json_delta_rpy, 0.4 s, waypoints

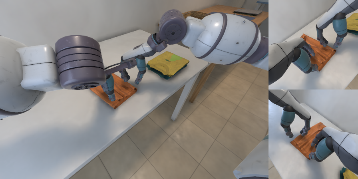R 597 -229 881, -9 14 -99, 82 57 1, 30, tips 21 33 154, 30 83 154, 6 83 155. L 574 -117 878, -1 -15 -99, -99 13 -1, 39, tips 21 -29 153, 30 -88 155, 6 -88 155. Base. Head -30 46. Camera 250 -40 1221, 60 -35 -72, -50 -86 0

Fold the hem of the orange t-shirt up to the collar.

{"right": {"position": {"x": 2.0, "y": 17.9, "z": 4.0}, "rotation": {"roll": -1.3, "pitch": -0.3, "yaw": 2.3}, "thumb": {"thumb_x": 0.1, "thumb_y": -0.1, "thumb_z": 0.0}, "index": {"index_x": 0.0, "index_y": 0.5, "index_z": 0.0}, "middle": {"middle_x": 0.0, "middle_y": 0.1, "middle_z": 0.0}}, "left": {"position": {"x": 0.0, "y": -0.1, "z": 0.4}, "thumb": {"thumb_x": 0.1, "thumb_y": 0.3, "thumb_z": 0.0}, "index": {"index_x": 0.0, "index_y": -0.1, "index_z": 0.0}, "middle": {"middle_x": 0.0, "middle_y": -0.1, "middle_z": 0.0}}}
